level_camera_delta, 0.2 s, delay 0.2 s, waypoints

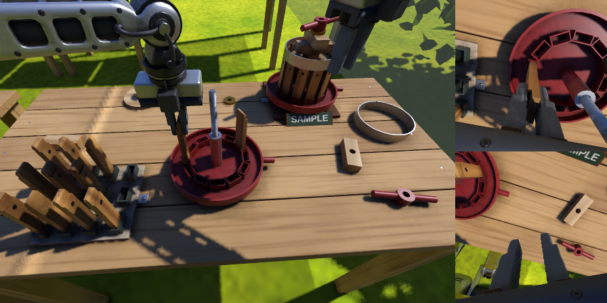R 194 179 353, -1 100 0, 83 1 56, 25. L -102 317 341, 0 100 -1, 100 0 6, 11. Base. Head -3 49. Camera 467, 0 76 65, 100 0 0

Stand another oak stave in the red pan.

R500500500500501498500 L500516500501500500489 B500500500 E499500
